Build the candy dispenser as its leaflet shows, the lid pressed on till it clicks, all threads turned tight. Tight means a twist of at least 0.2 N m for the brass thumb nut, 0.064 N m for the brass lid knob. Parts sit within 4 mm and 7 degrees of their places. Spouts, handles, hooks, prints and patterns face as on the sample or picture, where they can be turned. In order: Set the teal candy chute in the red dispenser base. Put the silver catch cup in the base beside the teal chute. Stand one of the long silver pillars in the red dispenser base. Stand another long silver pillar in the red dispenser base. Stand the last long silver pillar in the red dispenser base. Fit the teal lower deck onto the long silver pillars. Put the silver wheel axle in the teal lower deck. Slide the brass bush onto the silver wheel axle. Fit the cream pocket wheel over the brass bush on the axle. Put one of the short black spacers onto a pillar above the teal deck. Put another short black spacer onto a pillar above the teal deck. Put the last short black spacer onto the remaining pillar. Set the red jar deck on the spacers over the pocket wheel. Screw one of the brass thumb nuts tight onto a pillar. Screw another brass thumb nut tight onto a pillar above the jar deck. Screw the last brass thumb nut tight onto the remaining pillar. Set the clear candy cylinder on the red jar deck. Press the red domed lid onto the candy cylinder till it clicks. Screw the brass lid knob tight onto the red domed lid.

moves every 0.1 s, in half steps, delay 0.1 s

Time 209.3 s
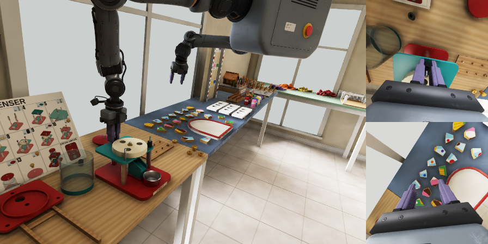C520 R497569608490593536596500527057e579499573 L442605459500600499549501587017e447475416

hold
hold
hold
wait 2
L500492500
L500480500
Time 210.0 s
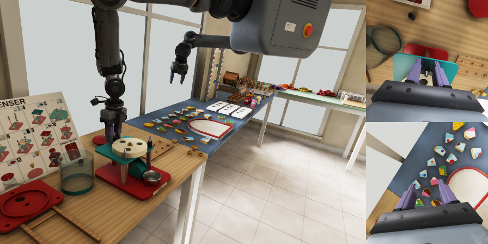C520 R497569608490593536596500527057e579499573 L442605459500600499549501587031e447475416

L500462500
L496450498500502500500
L480452497500514500500
L461466495500528500505
L451488495502534499500
